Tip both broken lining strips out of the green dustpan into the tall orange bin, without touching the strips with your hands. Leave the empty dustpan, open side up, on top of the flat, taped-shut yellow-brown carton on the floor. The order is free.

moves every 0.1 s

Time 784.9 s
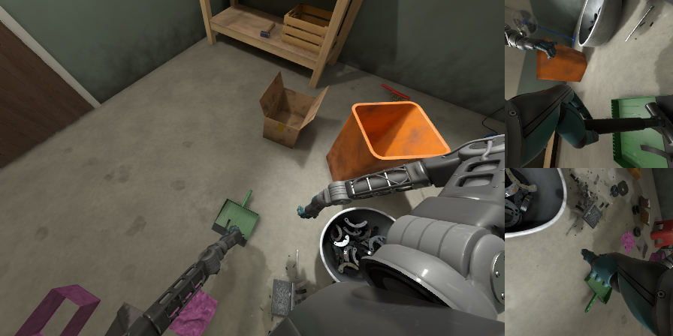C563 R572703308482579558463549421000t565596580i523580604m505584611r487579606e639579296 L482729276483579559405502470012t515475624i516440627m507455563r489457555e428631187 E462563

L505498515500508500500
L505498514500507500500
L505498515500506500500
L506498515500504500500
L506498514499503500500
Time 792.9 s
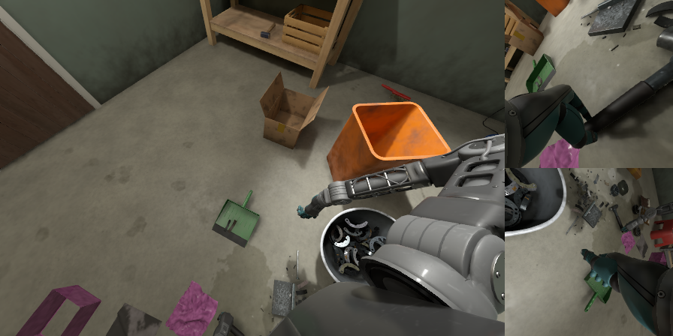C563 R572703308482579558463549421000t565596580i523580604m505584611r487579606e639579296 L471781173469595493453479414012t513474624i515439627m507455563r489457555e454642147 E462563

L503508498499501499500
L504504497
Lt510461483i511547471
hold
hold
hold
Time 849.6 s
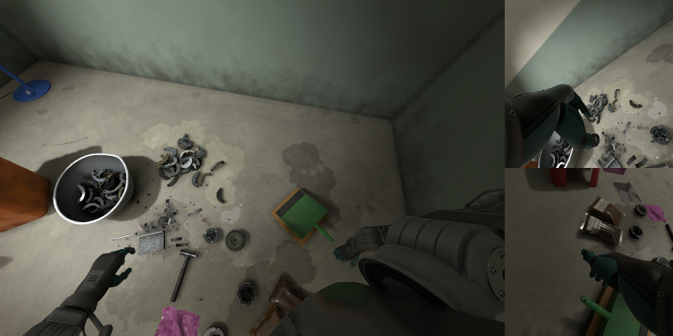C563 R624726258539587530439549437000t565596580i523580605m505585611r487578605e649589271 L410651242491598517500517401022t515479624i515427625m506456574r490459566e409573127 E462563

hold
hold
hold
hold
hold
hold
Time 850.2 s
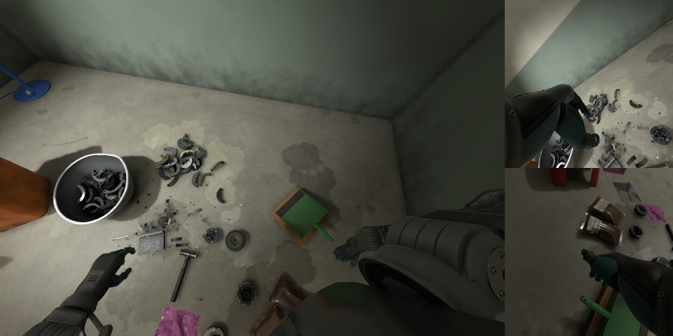C563 R624726258540587530439549437000t565596580i523580605m505585611r487578605e649589271 L410651242491598517500517401022t515479624i515427625m506456574r490459566e409573127 E462563

hold
hold
hold
hold
hold
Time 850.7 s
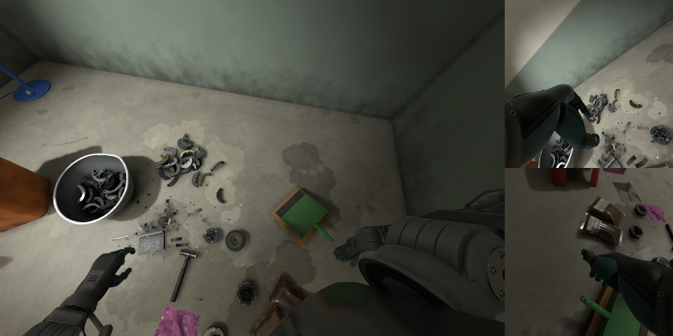C563 R624726258540587530439549437000t565596580i523580605m505585611r487578605e649589271 L410651242491598517500517401022t515479624i515427625m506456574r490459566e409573127 E462563

hold
hold
hold
hold
hold
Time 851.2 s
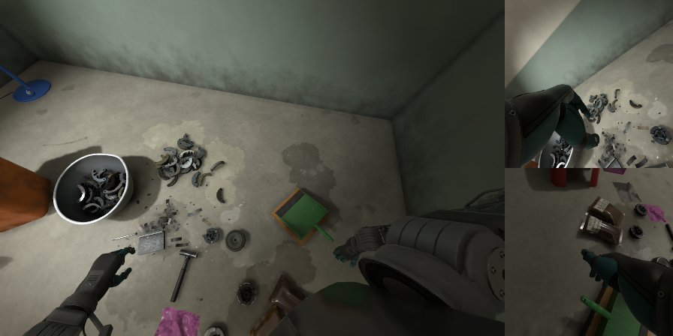C563 R624726258540587530439549437000t565596580i523580605m505585611r487578605e649589271 L410651242491598517500517401022t515479624i515427625m506456574r490459566e409573127 E462563

done
